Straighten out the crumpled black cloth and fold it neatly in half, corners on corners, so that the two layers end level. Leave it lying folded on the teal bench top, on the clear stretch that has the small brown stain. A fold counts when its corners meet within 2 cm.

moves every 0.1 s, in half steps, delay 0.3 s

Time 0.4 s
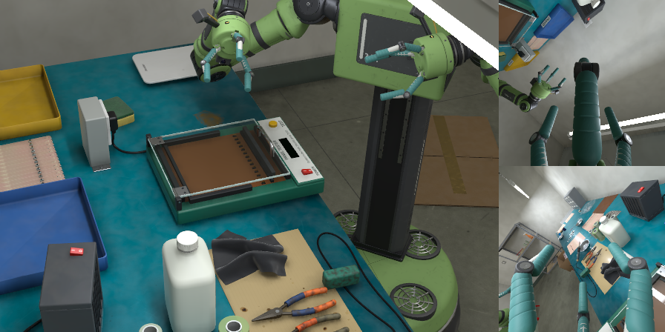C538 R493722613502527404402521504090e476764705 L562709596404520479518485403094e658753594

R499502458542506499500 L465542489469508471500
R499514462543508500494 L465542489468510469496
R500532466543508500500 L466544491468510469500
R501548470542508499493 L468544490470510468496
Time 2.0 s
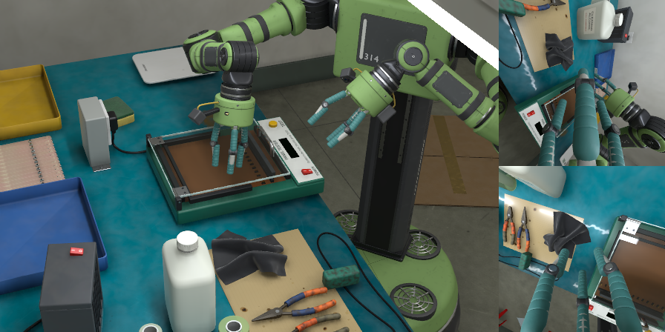C538 R492770594491596474407501537045e478743670 L541744590432568474453432444062e638740589

R506594477526500489500 L486558498482524469500
R505574479520500490500 L486556498482526469497
R503546487512500494500 L487556497482526469500
R501522493 L487556500484528470496
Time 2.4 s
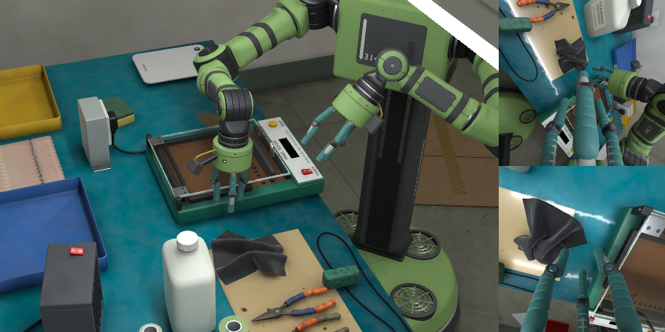C538 R493791590497600494407499537045e485747661 L537754590442577474433437461053e632739589

L488556499486528469500
L488554499488528468500
L483560498490524472500
L473572496494520476500
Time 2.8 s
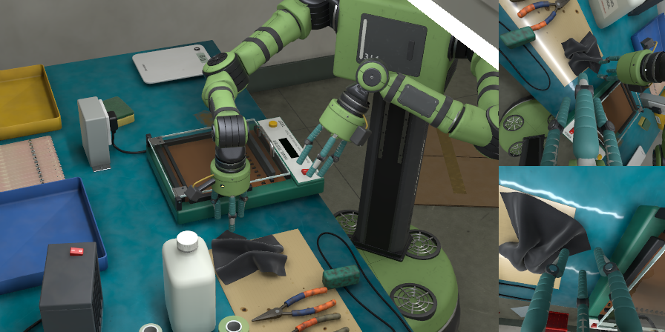C538 R493797588500600500407500537045e489748658 L535765590454585475416449481046e626738589

L462584492500512482500
L454592490504506487497
L457586491506502490500
L464572492505500493500
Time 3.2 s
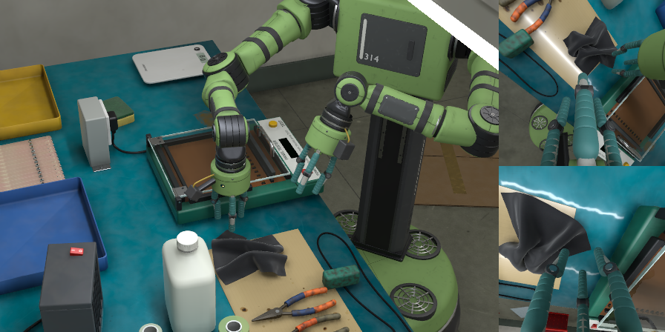C538 R493797588500600500407500537045e489748658 L531778589465591477407463495046e618739591

L477546494
L487522497
L496504500501500502500
L500500500
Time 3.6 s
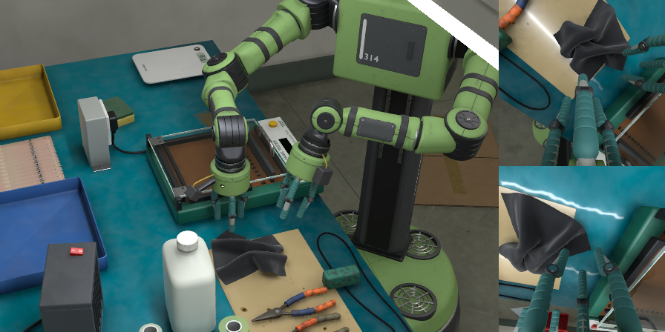C538 R493797588500600500407500537045e489748658 L524792587471593480405469495043e610744595

hold
R500500500500500500489
R498512501
R497530499500500500488
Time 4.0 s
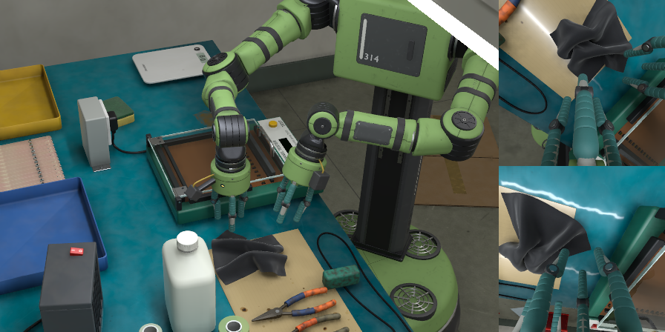C538 R493797588500600500407500537045e489748658 L523792587470593480405468495043e610744595

R496544500
R496544500
R496536502
R498528501
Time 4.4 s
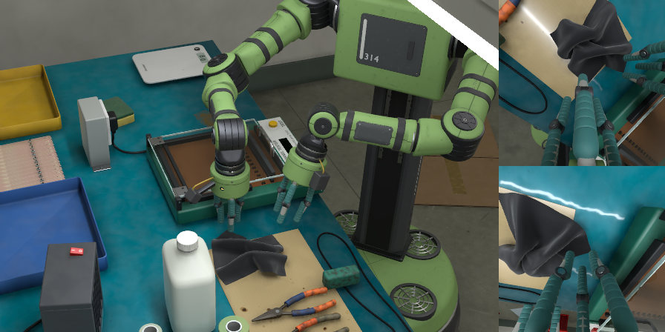C538 R493801588500600500407500537028e489750658 L523792587470593480405468495043e610744595

R500520500
hold
hold
hold
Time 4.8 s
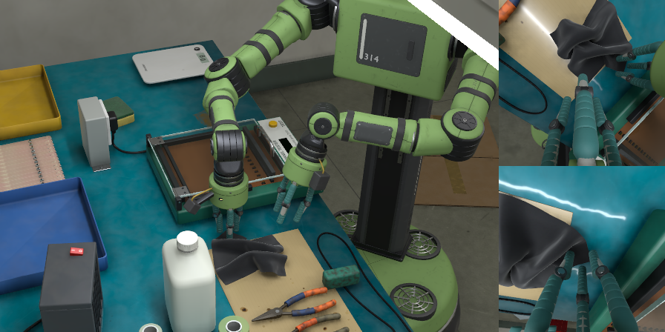C538 R492807588500600500407500538028e490752658 L523792587470593480405468494043e610744595

hold
R500504500
hold
R500506500
R500506500502500499490
R500506500502500499490
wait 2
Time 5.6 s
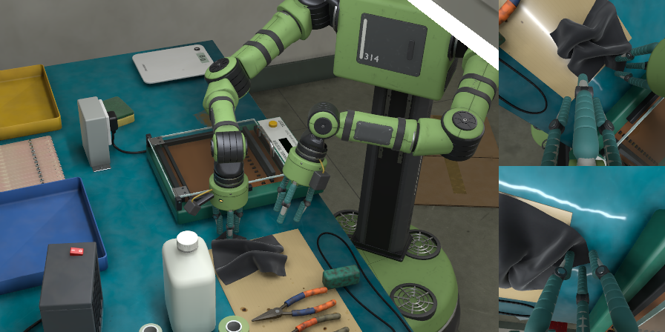C538 R492807588500600499407500537028e490752658 L523792587470593480405468494043e610744595

hold
R502504499
R502506499500500500491
R502506499500500500491
R500506500500500500491
R500504500
